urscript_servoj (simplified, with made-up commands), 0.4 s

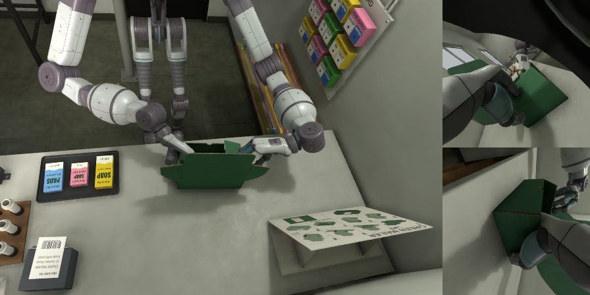R joints 45 28 -49 110 15 -48 -41, 718 9 31, 80 -14 -59, 15 99 -4, 19, tips 21 38 153, 30 77 155, 6 78 154. L joints 51 32 -10 80 96 -93 -87, 727 255 109, 20 -43 -88, 18 90 -40, 48, tips 22 -23 154, 30 -90 154, 6 -93 155. Torso joints 510. Base. Camera 1132 -73 1005, -46 23 -86, 19 97 16
right: servoj([0.7916, 0.4893, -0.8484, 1.9146, 0.2667, -0.8345, -0.7221])
right: rq_move(214)
right: set_thumb([0.021, 0.038, 0.153])
right: set_index([0.030, 0.077, 0.155])
right: set_middle([0.006, 0.078, 0.154])
left: servoj([0.8914, 0.5517, -0.1733, 1.3961, 1.6731, -1.6182, -1.5246])
left: rq_move(151)
left: set_thumb([0.022, -0.023, 0.154])
left: set_index([0.030, -0.090, 0.154])
left: set_middle([0.006, -0.093, 0.155])
set_torso([0.510])
set_base([0.000, 0.000, 0.0000])

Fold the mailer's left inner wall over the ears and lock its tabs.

right: servoj([0.7805, 0.4887, -0.8488, 1.9096, 0.2399, -0.8084, -0.7257])
right: rq_move(215)
right: set_middle([0.006, 0.077, 0.154])
left: servoj([0.8139, 0.5274, -0.1517, 1.4668, 1.6174, -1.5149, -1.7234])
left: rq_move(146)
left: set_thumb([0.021, -0.022, 0.154])
left: set_index([0.030, -0.095, 0.154])
